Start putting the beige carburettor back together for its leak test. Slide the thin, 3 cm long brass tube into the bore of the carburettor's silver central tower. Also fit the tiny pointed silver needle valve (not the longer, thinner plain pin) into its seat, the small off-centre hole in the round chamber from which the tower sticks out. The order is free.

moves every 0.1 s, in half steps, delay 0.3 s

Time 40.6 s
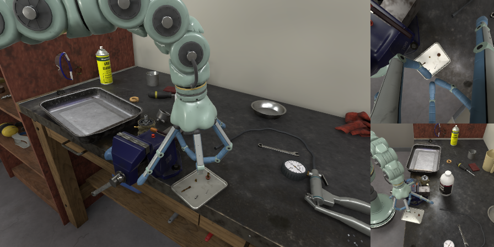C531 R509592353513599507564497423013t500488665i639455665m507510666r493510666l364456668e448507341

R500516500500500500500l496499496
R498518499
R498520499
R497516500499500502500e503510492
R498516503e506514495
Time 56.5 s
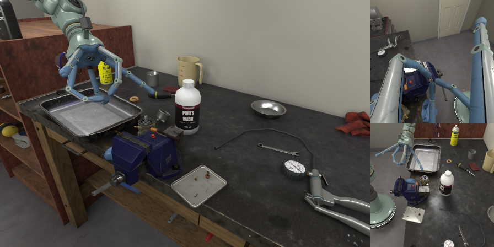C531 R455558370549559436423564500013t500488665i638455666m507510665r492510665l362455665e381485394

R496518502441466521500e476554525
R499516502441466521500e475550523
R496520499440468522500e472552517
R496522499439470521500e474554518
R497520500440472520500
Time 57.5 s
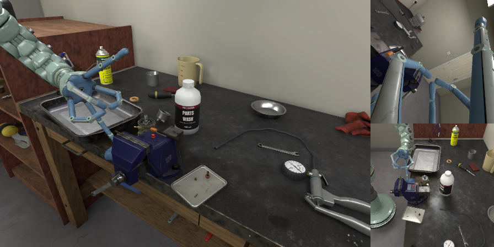C531 R456565370579511440443478421013t500488665i638455666m507510665r492510665l362455665e366515406

R506550492
R504542495
R505524496
R501512498
hold
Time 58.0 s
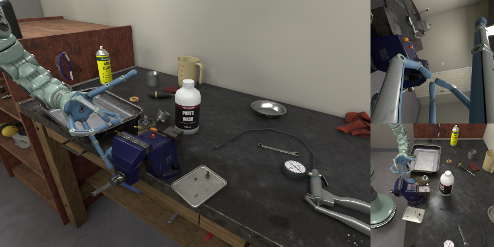C531 R457576369583505444451459423013t500488665i638455666m507510665r492510665l362455665e370526407

hold
hold
hold
R501500498500500503500
R504500498504500505500
R505500496505500506500
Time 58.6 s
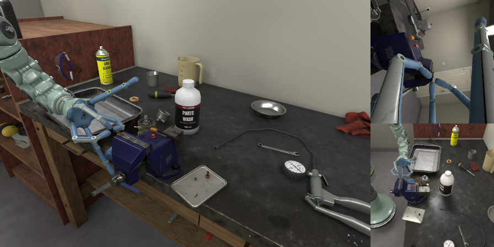C531 R457578369583505444451460423013t500488665i638455666m507510665r492510665l362455665e371527407

R508500493504500508500
R509500494504500508500
R509498494
R508498496
R506500495
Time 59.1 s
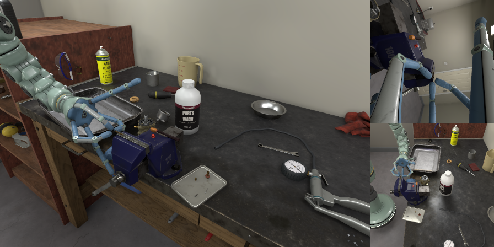C531 R458579368583511445453459422013t500488665i638455666m507510665r492510665l362455665e371523406

R505500496
hold
hold
hold
Rt500503500m499498500r502498500
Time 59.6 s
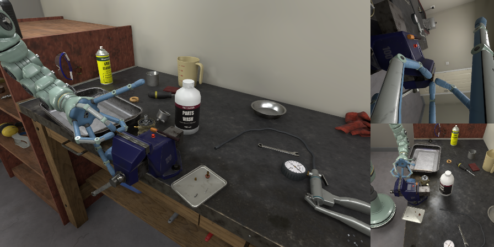C531 R460578367582512445453459421013t500488665i638455666m507510665r492510665l362455665e372523406

R501500498t500505500m497496500r503496500
Rr503496500
Rt500504500m497496500r503496500
Rt500503500m497496500r503496500
Rt500499500m500499500r501499500
Rt500501497i498501501m499498497r502498497l503501503
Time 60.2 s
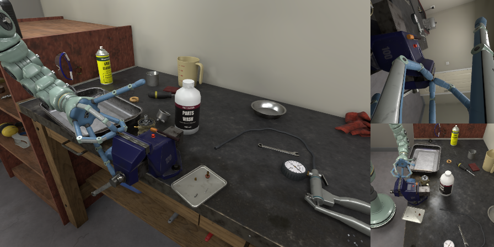C531 R460578367582512445453459421004t500492665i638455666m505507665r495507666l362455665e372523406

Rt500502497i494502505l506502506
Rt500504498i492503507m498497498r502497498l509503507
Rt500503499i491503507l509503507
Ri491503507l509503507
Rt500502499i491503507l507502505
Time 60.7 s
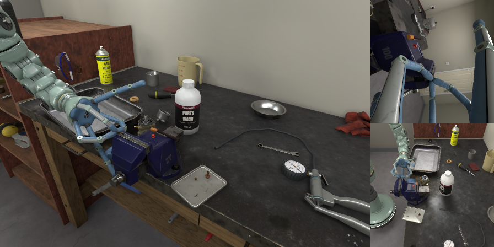C531 R460578367582512445453459421002t500493664i634457669m504506665r496506665l366457670e372522406

Ri491503506l508503506
Rl508502505
Ri496501502
hold
Ri499500501
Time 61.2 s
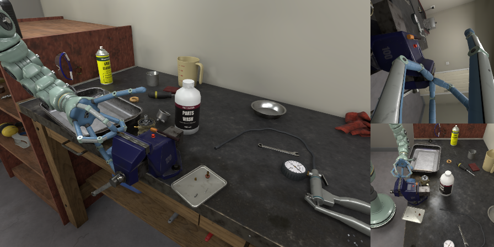C531 R460578367582512445453459421002t500493665i618462681m504506665r496506666l380461680e372522406

hold
hold
R500498500i499500500
R500494500
R500490500
R500492500
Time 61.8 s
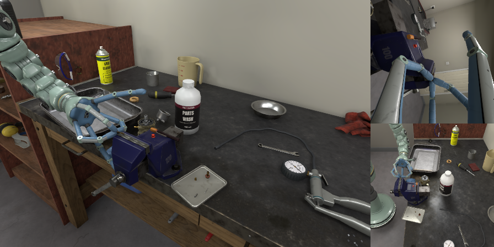C531 R460578367582512445453459421002t500493665i616462683m504506665r496506666l384462682e372522406

R500494500
R499496502
hold
R500500500
hold
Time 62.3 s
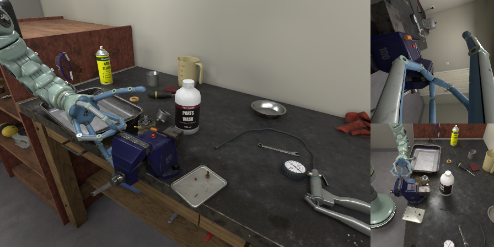C531 R460577367582512445453459421002t500493665i615463682m504506665r496506666l384462682e372521406

hold
R499492502
R496480502
R495464504501500498500
R496454505504502498500
R498454509514506495500
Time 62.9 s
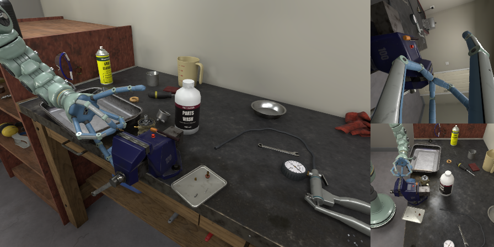C531 R460575367582512445453459421002t500493665i615463682m504506665r496506666l384462682e371520406

R500462513527510491500
R505472519542516484500
R509480524553522483500
R511484526559522482500
R511486526559524482500
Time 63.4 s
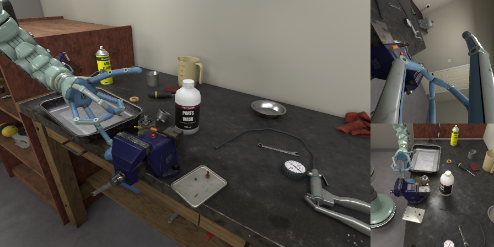C531 R459565370580517443448474419002t500493665i615463682m504506665r496506666l384462682e368510406

R511486526557526481500
R511488528559528482500
R511488526559528482500
R511486526558528484500
R512490527556530485500
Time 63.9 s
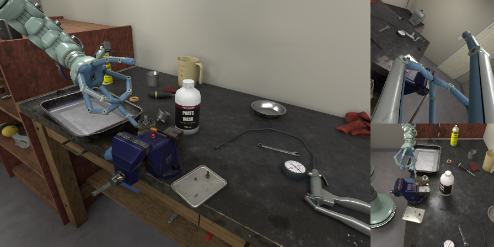C531 R462562376571535439430525433002t500493665i615463682m504506665r496506666l384462682e376497405

R512492524555532487500
R511494526554534488500
R511494526554536491500
R512498524554538491500
R513498525553540493500
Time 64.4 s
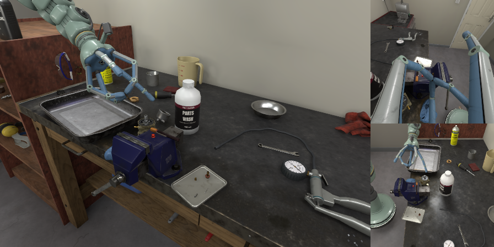C531 R464561384559559445423561483002t500493665i615463682m504506665r496506666l384462682e385484400

R512500527552542494500
R512504524550542497500
R512506524548542499500
R512506524547544501500
R512510524546546502500
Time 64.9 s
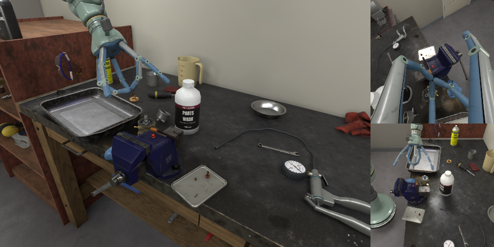C531 R466562391547578457430562536002t500493665i615463682m504506665r496506666l384462682e394477394

R512514524545548504500
R513514525544548505500
R513514525544550508500
R513518525543552513500
R513520525540552513500
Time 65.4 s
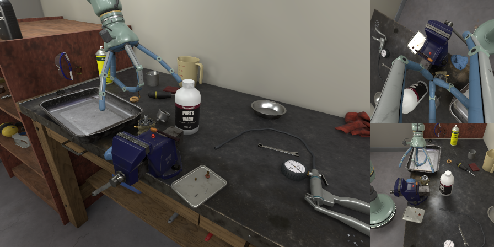C531 R468565399531592477455536582002t500493665i615463682m504506665r496506666l384462682e405474387

R513522522536546512500
R508528519530540513500
R506534512521528509500
R504540508512514504500
R502540504
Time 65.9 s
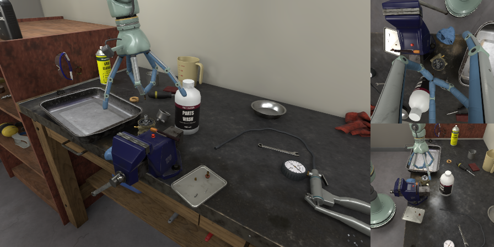C531 R470572407514599503500497600002t500493665i615463682m504506665r496506666l384462682e418479378

R500540500
R498532499500500500500
R500518500
R502508501
hold
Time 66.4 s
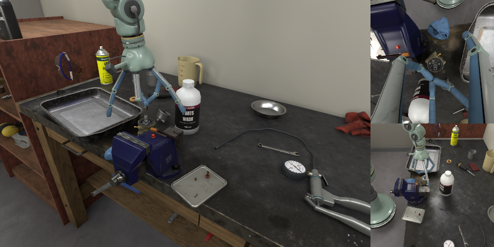C531 R471581408512599507506493600002t500493665i615463682m504506666r496506666l384462682e421483377

hold
hold
R498502499
R497504500
R496508502
R493510502
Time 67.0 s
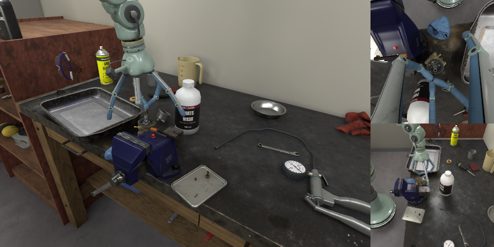C531 R471583409512599507506492600002t500493665i615463682m504506666r496506666l384462682e421484377

R493508502
R496506502
hold
hold
hold
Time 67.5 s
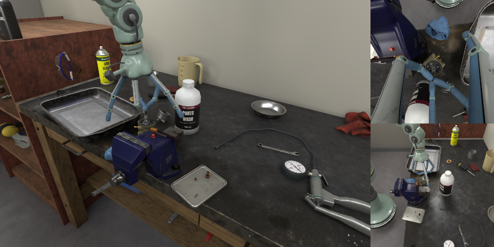C531 R470585409512599507506492600002t500493665i615463682m504506666r496506666l384462682e420485377

R498500499
hold
R497502500
R499504502
R500504500
R500504500
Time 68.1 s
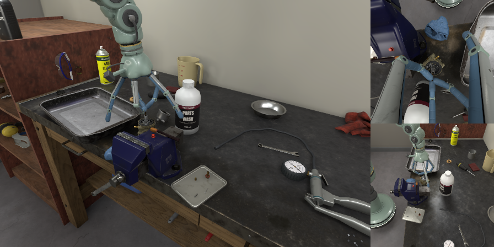C531 R469585409512599507506492600002t500493665i615463682m504506666r496506666l384462682e420485377

R500504500
R500506500
R500508500t500502500
R500508500
hold
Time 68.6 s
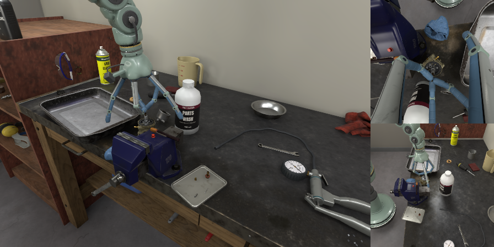C531 R469586409512599507506492600002t500493665i615463682m504506665r496506666l384462682e420485378

hold
hold
R500502500
R503504500
R501506498
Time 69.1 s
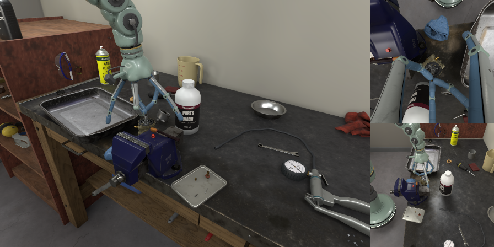C531 R469587409512599507506492600002t500493666i615463682m504506665r496506666l384462682e421486378

R500506500
R500506500
R500508500
R500508500
R500506500
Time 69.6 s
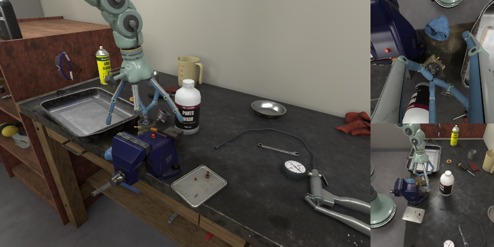C531 R469588409512599507506492600002t500493666i615463682m504506665r496506666l384462682e421487378

R500506500
hold
hold
hold
Rt500501499m499499499r501498499
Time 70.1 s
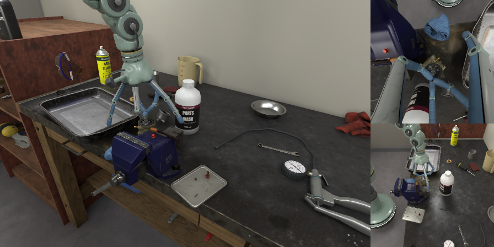C531 R470590409512599507506492600002t500493666i615463682m504506665r496506666l384462682e421488378

Rt500500499m500499500r500499500
Rt500499500m501501500r499501500
Rt500498500m501502500r499502500
Rt500498500m502502500r498502500
Rt500497500m502502500r498502500
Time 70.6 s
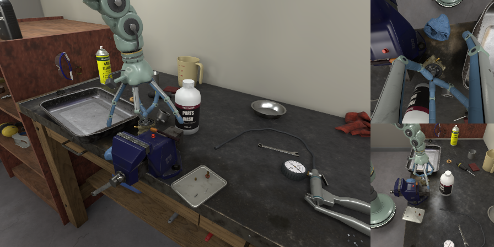C531 R469590409512599507506492600002t500493665i615463682m504506666r496506666l384462682e421488378

Rt500497500i511496493m502503500r498503500l489497493
Ri515495489l485495489
Ri516495488r499501499l484495488
Rt500499500i512496491l489496491
Rl493498494
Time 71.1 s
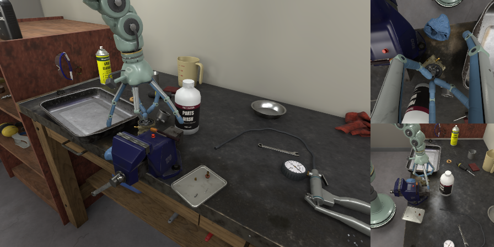C531 R469590409512599507506492600011t500488666i622460678m507510666r493510666l378460678e421488378

Ri503499497l496499497
Ri501500499
hold
R500498500i501500499
R500492500
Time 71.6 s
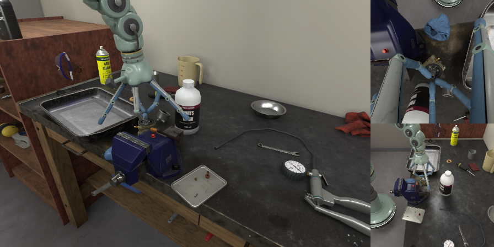C531 R469590409512599507506492600013t500487665i637456667m507510666r492510665l362455665e421488378

R500480500
R503470500
R506464499l500500499
R506460499
R503464500l498499498
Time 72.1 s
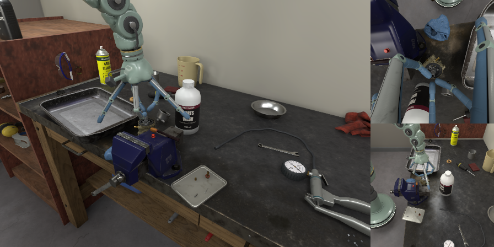C531 R469588409512599507506492600013t500487665i638455666m507510666r492510665l362455666e421487378

R502474501
R502486501l495498495
hold
hold
Rl497499497
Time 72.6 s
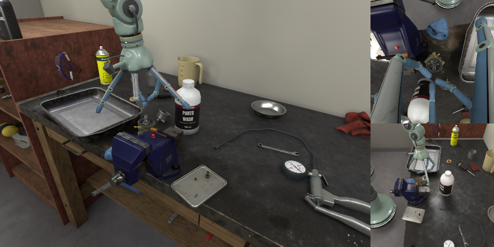C531 R470580409512599507506492600013t500487665i638455666m507510666r492510665l363455667e420482377

hold
R501498498500502500500
R504494488500508503500
R508488473498518506500
R515482451497532510500
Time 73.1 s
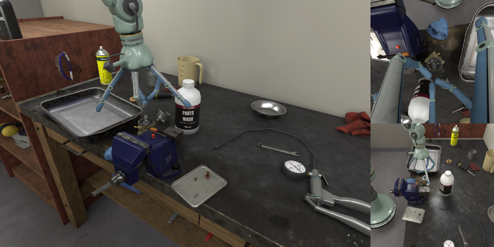C531 R470579409512599507506492600013t500487665i638455666m507510666r492510665l363456667e420482377

R522478434496548512500
R534478415499566512500e536504459
R540484405499578512500e539512452
R546492397498586509500
R548498401500590507500
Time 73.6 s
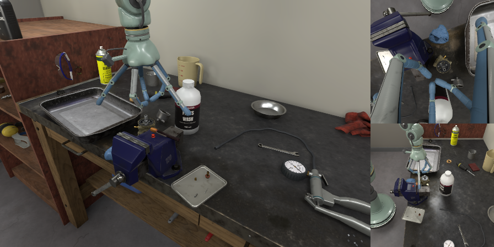C531 R474574397507600503535495594013t500487665i638455666m507510666r492510665l363456667e423482373

R550500407502590504500e538542456
R548504413503590502500e537532448
R550506427504590498500e537520448
R551508436505590496500e531516446
R550514445506588495500e528518453
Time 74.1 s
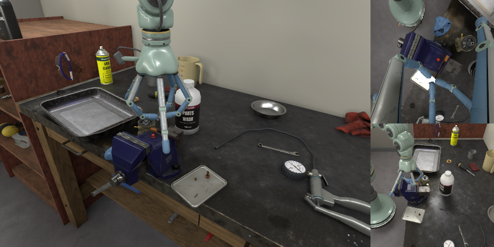C531 R486573372501600502592498540013t500487665i638455666m507510666r492510665l363456667e434489360

R550518447509586494500e522522454
R548530453509582494500e520532460
R544552455508578496500e522552471
R534576465507566498500e518566483
R527588475504550498500e514568488
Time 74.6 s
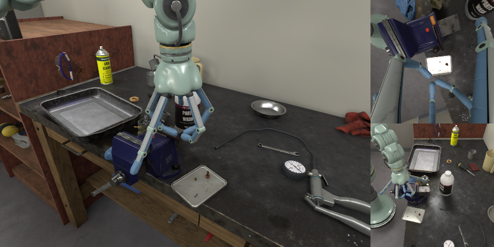C531 R499576356507600505592495462013t500487665i638455666m507510666r492510665l363456667e442495347

R516598482503530500500e510564493
R510596487501516498500e507550498
R502586491e499542502
R498570493e498534503
R500544497e499518502
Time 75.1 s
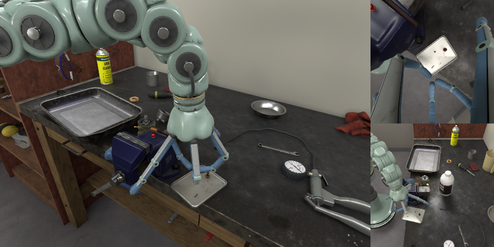C531 R506597349509599505565498424013t500487665i638455666m507510666r492510665l363456667e448513342

R498530499500500500500e502514501
Re502506501
R502504501
hold
hold
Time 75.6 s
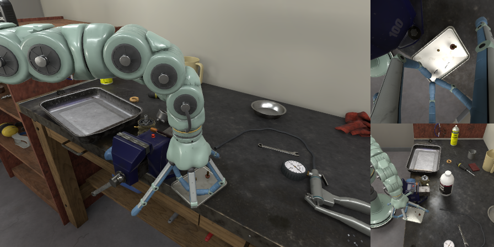C531 R506611347510599505564498423013t500487665i638455666m507510666r492510665l363456667e448522342

hold
R502502501
R503506502497498500500
R506512505496496499500
R511516508496496499500
R511514506e508522496
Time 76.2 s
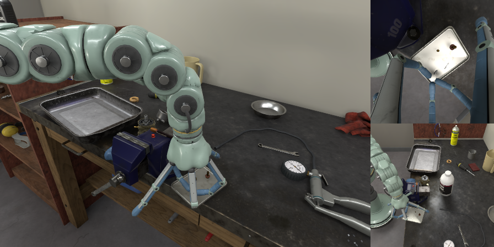C531 R506612348510599505564498423013t500487665i638455666m507510666r492510665l363456667e448523342

R505516504
R503510502e504492495
R502510501e501490498
R500502500e501484498
R500502500e502488494
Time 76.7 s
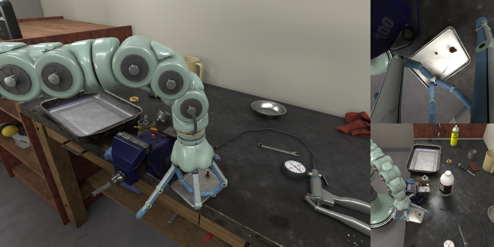C531 R508615349510600502566495425013t500487665i638455666m507510666r492510665l363456667e450530342

R501502498
hold
hold
hold
hold
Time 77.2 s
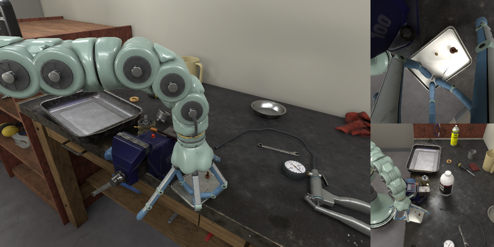C531 R508616349510600502566495425013t500487665i638455666m507510666r493510665l363456667e450528341

hold
R501502498t500503500m498498500r501498501l499500498
Rt500505500m497496500r503496501
Rm497496500r503496500
Rt500504500m497496500r503496500
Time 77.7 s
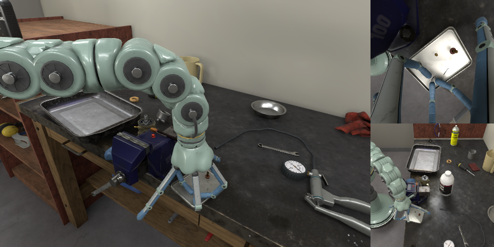C531 R508617349510600502566495425012t500488665i638455666m507510666r493510665l364456668e450528341

Rt500503500m497495500r503496500
Rt500503500m496495499r503496500
Rt500499499m499498498r501499499
R500502500t500502498i497501503m498497497r502497498l495498496
Rt500503497i492503507m497496496r502497497l500500499
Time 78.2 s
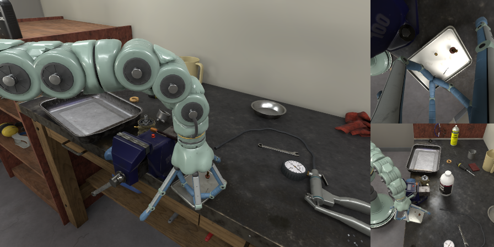C531 R508617349510599502566495425002t500494666i638455666m504506667r496506666l368457672e450529340

Ri491503507l504501503
Ri491503507l509503507
Ri491503507l509503507
Ri492503506l509503507
Ri491503506l509503506
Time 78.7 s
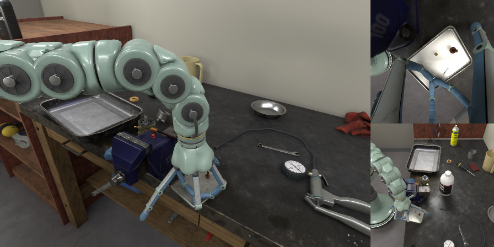C531 R508617349510600502566495425001t500494665i629458673m504506666r496506666l370458672e450529340

Ri490503506
R498498499l504501502
R500494497l504501502
R500492497497500500500i493502505l504501502
R500488500
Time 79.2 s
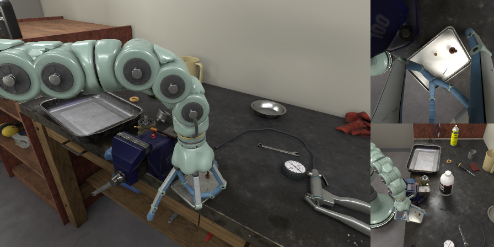C531 R509617349510599503566496425001t500494665i619461680m504506666r496506665l384462682e450528340

R499484502
R500480500
R502478501
R500478503
R502482501
